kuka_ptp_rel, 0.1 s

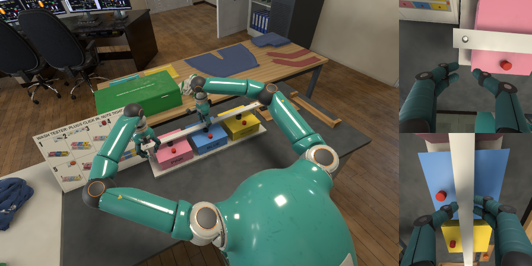R joints 137 37 -80 68 106 -102 62, 566 -14 144, 0 -7 -100, 100 -2 0, 24, tips 0 -21 145, 12 20 146, -12 20 146. L joints 130 84 -78 97 -71 101 -47, 517 296 155, 0 0 -100, 0 -100 0, 25, tips 0 22 146, 12 -20 147, -12 -20 146. Torso joints 337. Base. Camera -132 296 850, 66 -25 -71, -44 -89 -9

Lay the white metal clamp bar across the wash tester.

R: PTP_REL {A1 -0.05, A2 0.00, A3 -0.20, A4 0.07, A5 0.05, A6 0.23, A7 0.00}
R: GRIP(8.6)
